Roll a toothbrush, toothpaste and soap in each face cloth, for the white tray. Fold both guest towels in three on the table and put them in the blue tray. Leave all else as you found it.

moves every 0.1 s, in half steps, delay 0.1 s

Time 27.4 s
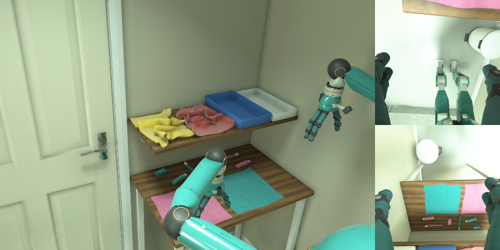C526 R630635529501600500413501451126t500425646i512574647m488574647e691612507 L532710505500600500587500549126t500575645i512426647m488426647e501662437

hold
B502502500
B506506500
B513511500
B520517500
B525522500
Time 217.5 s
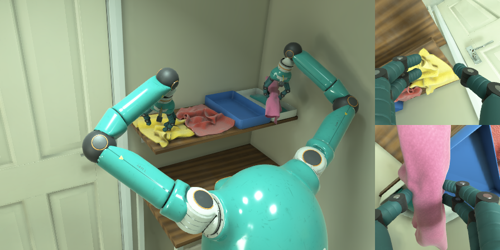C526 R602636618484594532402482505038t500457645i512514646m488511648e660623561 L479636536484590541402480505045t500532645i512470647m488469647e443617463

R499498564509474485500
R500498563509474485500
R500498563509474485500
R500498563509474485500
R498498562508474484500e456490518
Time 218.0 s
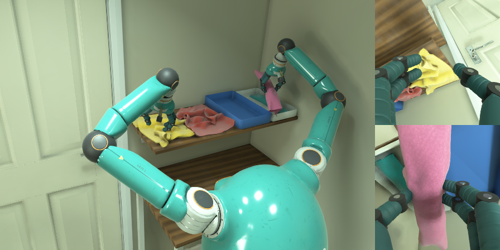C526 R602635635489593534402496479038t500457645i512514646m488511648e650622568 L479636536484590541402480505045t500532645i512470647m488469647e443617463

R497504556504478486500e455488517
R494510552501486487500
R495512551501490487500
R495512551499490486500
R494514552499488486500
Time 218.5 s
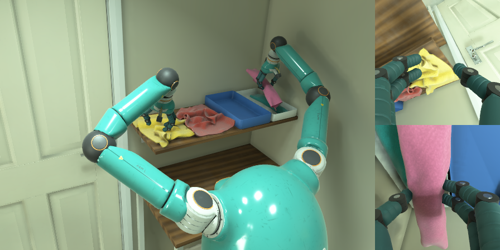C526 R601637650495594534407509464038t500457645i512514646m488511648e636620573 L479636536484590541402480505045t500532645i512470647m488469647e443617463

R493514547498490487500
R495508527501494491500
R499500509
hold
hold
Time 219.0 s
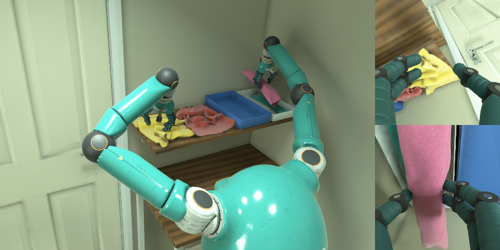C526 R600640658501594533411515458038t500457645i512514646m488511648e622620577 L479636536484590541402480505045t500532645i512470647m488469647e443617463

hold
hold
hold
hold
hold
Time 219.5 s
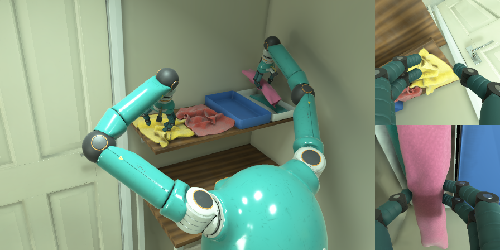C526 R600640658501594533411515458038t500457645i512514646m488511648e622620577 L479636536484590541402480505045t500532645i512470647m488469647e443618463

hold
hold
hold
hold
R497534501495500497500
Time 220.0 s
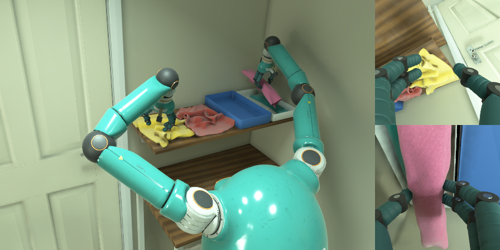C526 R600640658501594533411515458038t500457645i512514646m488511648e622620577 L479636536484590541402480505045t500532645i512470647m488469647e443617463

R496566500489500496500
R499566502489500496500
R501542503493500496500
R502532501495500497500i500492497
R502530501495500497500
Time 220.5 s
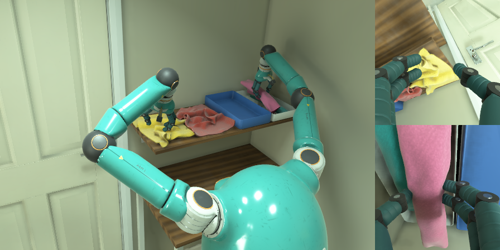C526 R600652658504596526411516457038t500457645i512514646m488511648e623625579 L479636537484590541402480505045t500532645i512470647m488469647e443618463

R507528504
R510526506497500498500
R515522506
R513522505498500499500
R513522505497500501500
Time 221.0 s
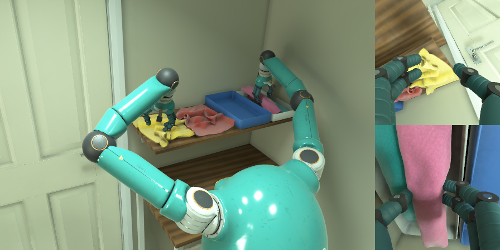C526 R603660659506597523411516456038t500457645i512514646m488511648e624628580 L479636536484590541402480505045t500532645i512470647m488469647e443618463

R511524504
R510526506497500501500
R510524506497500501500
R507514504
hold
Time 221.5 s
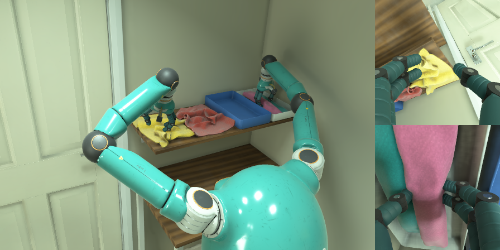C526 R605666661505598520411514456038t500457645i512514646m488511648e625632581 L479636536484590541402480505045t500532645i512470647m488469647e443618463

hold
hold
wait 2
Rt500492500i500502500m500502500
Rt500489499i500504500m500504500
Rt500488499i500505500
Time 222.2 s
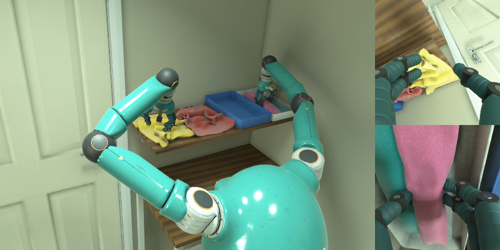C526 R606666661505598520411514456039t500456645i512514646m488511648e625632581 L479636536484590541402480505045t500532645i512470647m488469647e443617463

Rt500493499i500502500m500502500
Rt500500501
Rt500504501i500499501m500500499
hold
Rm500501499
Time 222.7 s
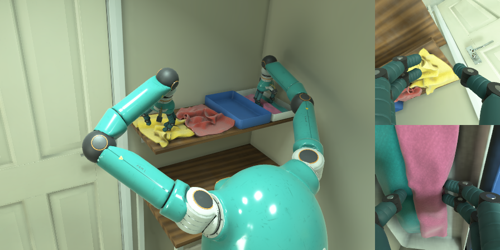C526 R606666661505598520411514456051t500447645i512517646m488514648e625632581 L479636536484590541402480505045t500532645i512470647m488469647e443618463

Ri500499500
hold
hold
R501488498
R500470496
R500446488503500502500e497470489
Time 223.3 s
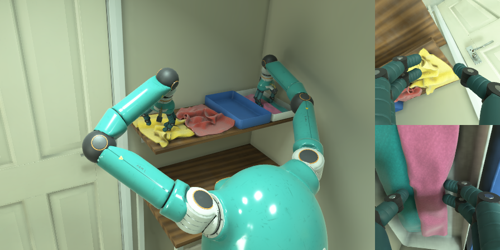C526 R606664661505598521411514456049t500449645i512516647m488514647e625631581 L479636536484590541402480505045t500532645i512470647m488469647e443618463

R503432479505500503500e516464481
R510442459504500505500
R514466445500502504500
R517472440500502504500
R515472439499502506500
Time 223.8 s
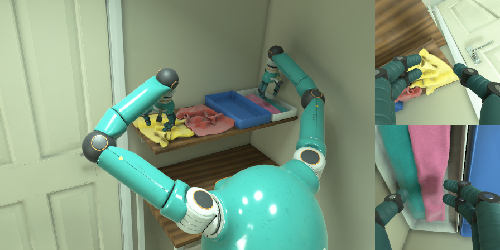C526 R608651651502597523410512457049t500449645i512516647m488514647e633625577 L479636536484590541402480505045t500532645i512470647m488469647e443617463

R515472439
R513474443497502505500
R507486465
R504496489
R500500500
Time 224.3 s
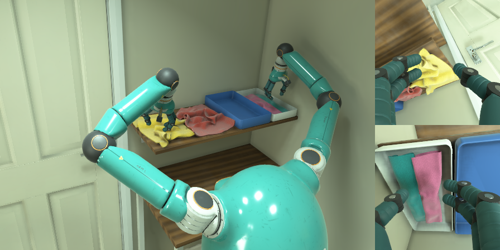C526 R611645638499597523409509458049t500449645i512516647m488514647e647624570 L479636536484590541402480505045t500532645i512470647m488469647e443617463

hold
hold
hold
R478502487498512503500t500511500i500513500m500515500 L517506519496512502500t500498499i500502499m500502499
R455504473496524507500t500514500 L533512538492524505500t500494499i500505499m500505499
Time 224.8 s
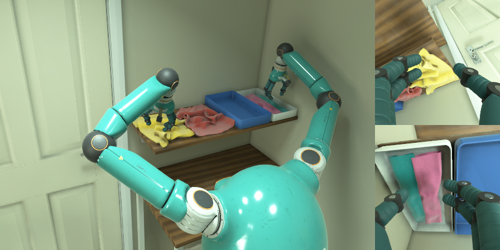C526 R610645638499598522409508459049t500450645i512517647m488515647e647624570 L479636537484590541402480506044t500531645i512470647m488469647e443617463

R447506468495528509500t500513500m500512500e492492502 L540516550489528507500t500498500i500502500m500502500
R449506468494528510500t500512500e493490500 L540514547489528507500t500501501i500500501m500500501
R448504467494528510500t500501499i500499499m500499499 L541514545491530507500
R448504467494528510500t500503500i500501500m500501500 L541514545491530507500i500499500m500499500
R448504467494528510500t500503500i500499500m500499500 L540516547490528506500
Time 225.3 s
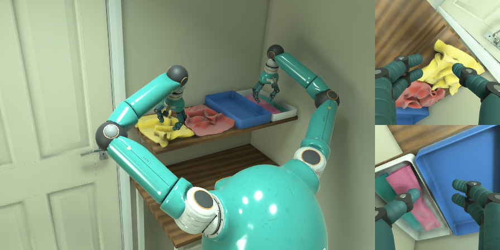C526 R598646630496598519402500482045t500466645i512528647m488528647e645623571 L489640548488592536408476531041t500530646i512472647m488471647e449617477

R447506468494528510500t500509499i500495499m500495499 L540514547490528506500
R448506467494528510500t500503500i500501500m500501500 L540514547491530507500
R451504469494526510500i500502500 L537512543491528507500
R470502480496516507500 L524508526495516504500
R490500494
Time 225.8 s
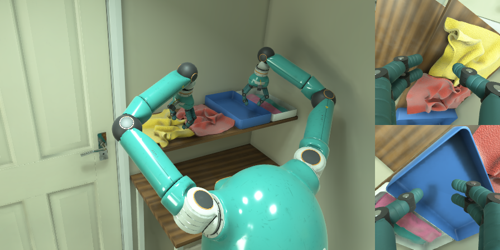C526 R582648621491598515401490509040t500471645i512528646m488528646e642623572 L501644561492595529422476558042t500530646i512471647m488471647e458618491

hold
hold
R477504488497514501500 L514506523497512501500
R452508479495528501500 L532512545492522502500
R440508476495532501500e463486508 L537516555489528503500
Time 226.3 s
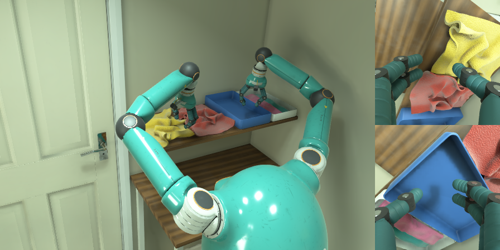C526 R580648619491599515402489514041t500470645i512529646m488529646e640622573 L502645562493595529424476561042t500530646i512471647m488471647e461618494

R441508474493532503500 L537512555491528504500
R442506472493532503500 L536514552491526504500
R443506471493532503500 L538512550491526504500
R444506473495532501500 L536514552491528504500
R444510476495530501500 L535516551491528504500
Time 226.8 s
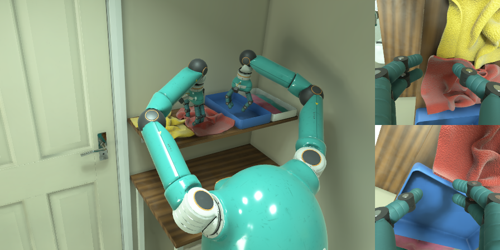C526 R563650611494599511412489546041t500470645i512529646m488529646e630620575 L513649578497598520445482582042t500530646i512471647m488471647e476620507

R454520484493526500500 L529526545490524501500
R467530492489520498500 L521534538491520499500
R474536496489518496500 L518538536489518498500
R476536497490518497500 L516536533489516498500
R485524498 L511524521493510500500
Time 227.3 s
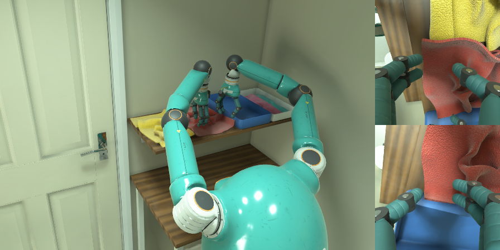C526 R553656608497600505423495563041t500470645i512529646m488529646e620621578 L520656588500599511462490592042t500530646i512471647m488471647e495624516

R496508500498504499500 L503508507499504502500
L500498500
hold
R501506503e501496498 L499506502
R504530512497500498500e503508502 L501532505494500499500
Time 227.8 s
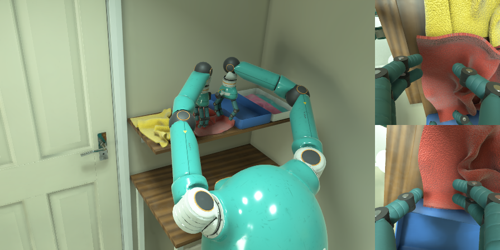C526 R551659608499600503426497567041t500470645i512529646m488529646e618622578 L521659590500600508467493594042t500530646i512471647m488471647e501626518

R506554517494500499500e501520510 L501554505489500498500
R503550514 L501550505491500499500
R501526505498500499500 L499526502
R500510500 L499512497
R499512497 L499512497
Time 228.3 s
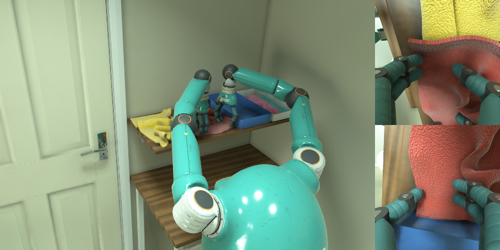C526 R552668611500600500426500567041t500470645i512529646m488529646e618625580 L521668591500600502466498594042t500530646i512471647m488471647e502631520

R500510500
L501504503
hold
hold
R500504500 L500504500498500499500
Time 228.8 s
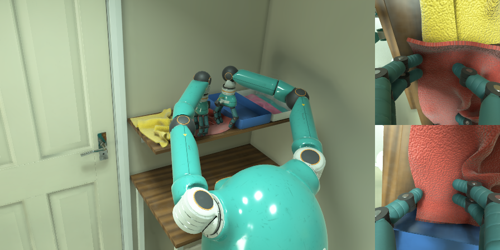C526 R552670611500600500426500567041t500470645i512529646m488529646e618626580 L521670591500600502466498594042t500530646i512471647m488471647e501632520

R499508502 L499508502497500498500
hold
hold
hold
Rt500504500i500496500m500496500 Lt500494500i500504501m500504501
hold
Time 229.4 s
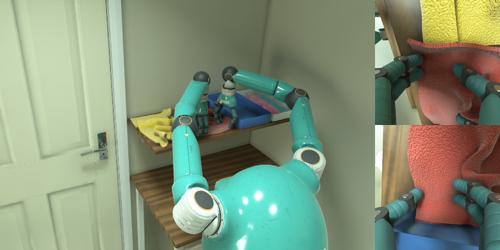C526 R552670611500600500426500567041t500470645i512529646m488529646e618626580 L521671591501600501466500594041t500530646i512472646m488472646e503632521

Rt500505500m500496500 Lt500494500i500504500m500505500
Rt500504500i500496500m500496500 Lt500494500i500505500m500506500
Rt500504500i500496500m500496500 Lt500494500i500505500m500506500
Rt500504500m500496500 Lt500494500i500505500m500506500
Rt500504500i500496500m500496500 Lt500494500i500505500m500506500
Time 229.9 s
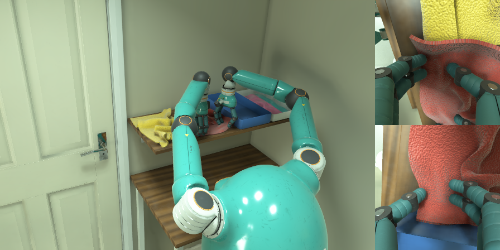C526 R552670611500600500426500567030t500476645i512523646m488524646e618626580 L521671591501600501466500594026t500521646i512477646m488478647e503632521

Rt500504500i500496500m500496500 Lt500494500i500505500m500506500
Rt500504500 Lt500494500m500506500
Rt500504500i500496500m500496500 Lt500494500i500504501m500506500
Rt500504500 Lt500494500i500504501m500506500
Rt500504500i500496500m500496500 Lt500494499i500505500m500506499
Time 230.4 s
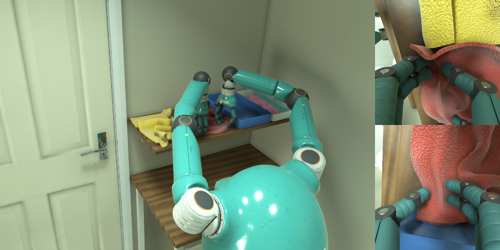C526 R552670611500600500426500567022t500480645i512519646m488520646e618626580 L521671591501600501467500594013t500514646i512483646m488484647e503632521

Rt500504501i500496501 Lt500493499i500506499m500506499
Rt500504501m500497501 Lt500493499i500506499m500506499
Rt500505500i500496500m500497501 Lt500496500i500505500m500505500
Rt500506500i500495500m500496501 Lt500499499i500505500m500505500
Rt500506500i500495500m500495500 Li500506500m500506500
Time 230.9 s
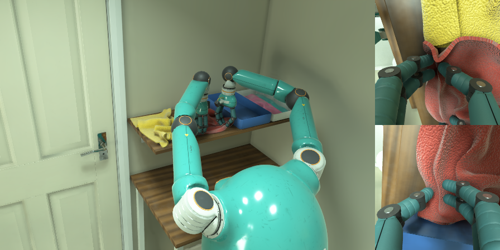C526 R552670611500600500426500567012t500486646i512515647m488515647e618626580 L521670591501600501466499594004t500509647i512487647m488489647e503632521

Rt500506500i500495500m500494500 Li500507499m500507499
Rt500506500i500494500m500494500 Li500507499m500507499
Ri500494499m500494499 Li500507499m500503499
Rt500501499i500493499m500493499 Li500502499m500503499
Ri500497499m500492499 Lt500493497i500504498m500506497
Rt500507497i500495498m500495498 Lt500489496i500507497m500509497
